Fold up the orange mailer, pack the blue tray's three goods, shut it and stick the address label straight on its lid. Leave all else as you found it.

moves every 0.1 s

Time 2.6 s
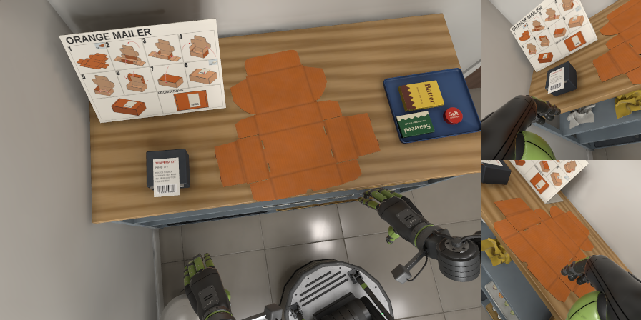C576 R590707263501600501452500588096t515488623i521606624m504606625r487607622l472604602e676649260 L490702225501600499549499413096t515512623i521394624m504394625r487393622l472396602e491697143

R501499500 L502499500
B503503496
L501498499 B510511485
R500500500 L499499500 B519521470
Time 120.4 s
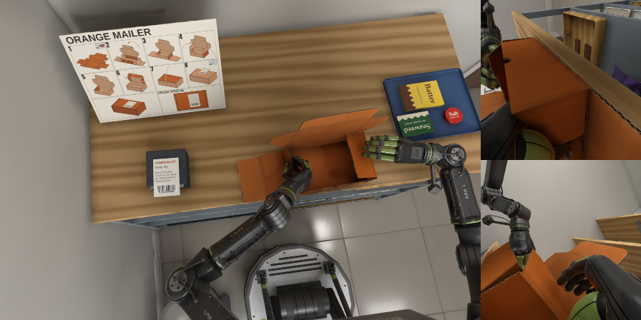C576 R602738313421556523440422482062t515509624i521585625m504585626r487586622l473588609e666732237 L543750306481554582402486486000t516460623i522447626m505450623r488449619l473453609e471724218

R493497497502498496500i500501500m500501500l500501500 L497508499510501503500t503464480i496524488m501511494
R492497497503497496500 L496510499511501503500t505462477i497525487m500508495r500500501
R493497497502497496500 L496512498510500503500
L495513498508500503500
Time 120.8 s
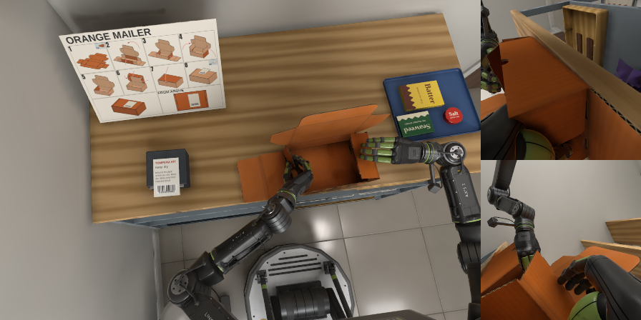C576 R600737312423560522436426477064t515507624i521586625m504586625r487587622l473589609e667730239 L544748307480546586402486485000t516460623i521447626m502450624r488448620l473453609e472726216

L495514499t505463478m502508496r500501500
R498500500
hold
Li498525488r500502500
R498499500501500500500t500501501r500497500l500497500
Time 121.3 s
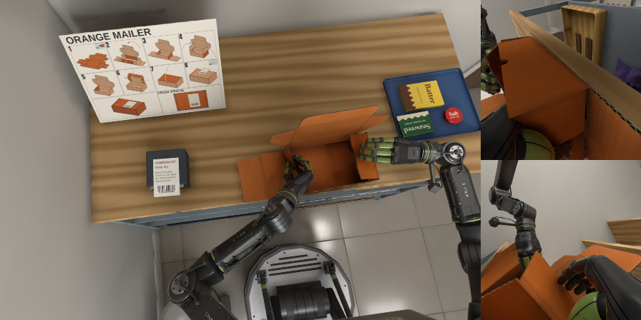C576 R599737312423560522436427477064t515507624i521586625m504586625r487587622l473589609e667730239 L544748306480546586402485485000t516459623i521447626m502450624r488449620l473453609e472726216

R495499498503497499500t500506500i500498500m500498500r500494500l500494500
R491499495506494498500t501511500i500495500m500497500 Lr500502499
R488499496507494497500t501515499i500493500m500496499
R488501497507494497500t501505500i500498500m500499500
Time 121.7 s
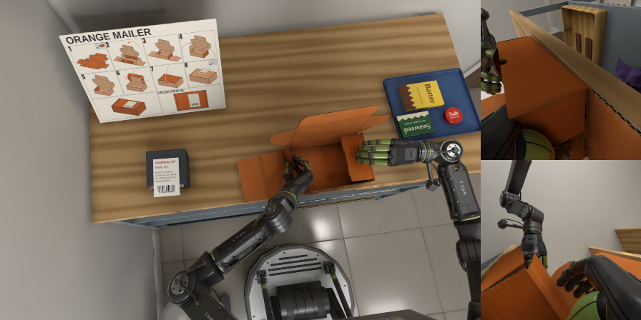C576 R597737310423561522436430468053t515515624i521581625m504583625r487581622l473583609e666730240 L543748306480546586402485485000t517460623i522447626m502450624r488452619l473453609e472726216

R491502499507497492500t500506500i500496500m500496500r500495500l500495500
R493503500506502486500i500496500m500496500r500494500l500494500e505496501
R494503500505505483500t500505500m500496500
R494503500504506483500t500505499i500496500m500496500r500496500l500496500
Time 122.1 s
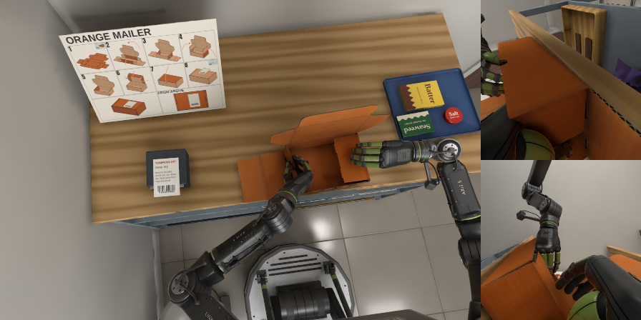C576 R594739311436571528424447462044t515519624i521577625m504579625r487576622l473577609e667728241 L544749306480547586402485485000t517460623i522447626m502450624r488452619l473453609e472726216

R493503500504506484500t500498500i500499500r500501500l500502500
R493504501505507484500t500496500
R493505502505508484500i500501500
R494506502504508485500
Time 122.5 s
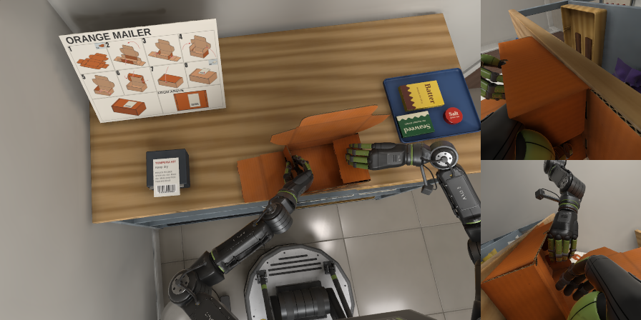C576 R593741312458582540410470468045t515516624i521576625m504576625r487576622l473579609e671724242 L544749306479547586402485485000t517460623i522447626m502450624r488452619l473453609e472726216

R495507502503508485500
R496508503503508486500
R498505502502505492500t500501500
hold
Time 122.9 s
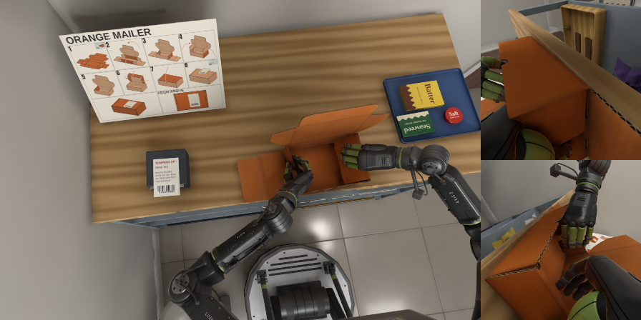C576 R593744313478586547404488477046t515516624i521578625m504576625r487577622l473579609e672722244 L543749307479547586402485485000t517460623i522447626m502450624r488452619l473453609e472726216

Ri500498500
hold
R499501500500501498500t500501500i500499500r500497500l500496500
R499505502501504493500t500506500i500497500m500499500r500495500l500495500
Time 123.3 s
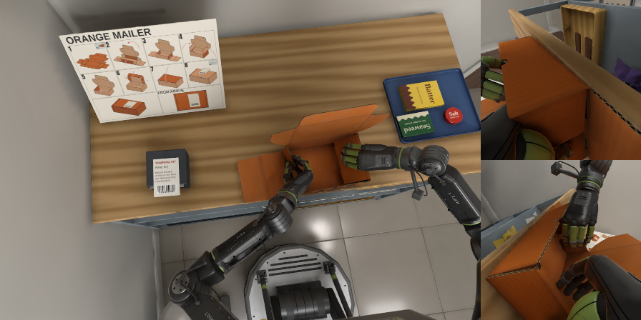C576 R593745313481586547403490478045t515518624i521578625m504576625r487575622l473577609e672722244 L543749307479547586402485485000t517460623i522447626m502450624r488452619l473453609e472726216

R499510504502507488500t501508499i500496499m500498499
R500514504502508485500i500495500m500498500r500497500l500497500
R502516504501508484500t500505499i500495500m500497500r500498500l500497500
R501512502498507487500r500498500
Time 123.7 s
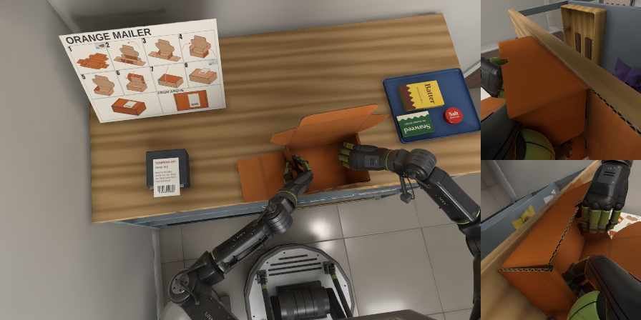C576 R595751315505587550401512489033t516526623i521574625m504573625r487571622l473572609e669721247 L543749306479547586402485485000t517460623i522447626m502450624r488452619l473453609e472726216

R499506500494505490500t500503500i500496500m500497500r500497500l500498500
R499502500494502494500t500495501i500499500m500500501r500503500l500503500
R499501500i500499500m500501500
Rm500501500
